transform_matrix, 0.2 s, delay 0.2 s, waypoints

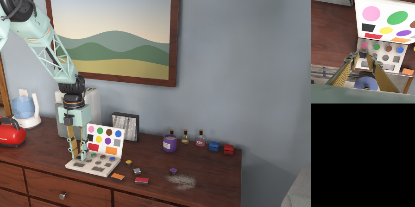R 868 185 45, 0 0 -100, 0 -100 0, 36. Camera 13 -477 660, 89 30 -33, 32 -95 1
matrix: 1.000 0.000 0.002 0.868 0.000 -1.000 0.002 0.185 0.002 -0.002 -1.000 0.045; gripper: 0.036

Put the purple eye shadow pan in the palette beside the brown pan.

matrix: 1.000 0.000 0.002 0.869 0.000 -1.000 0.001 0.180 0.002 -0.001 -1.000 0.056
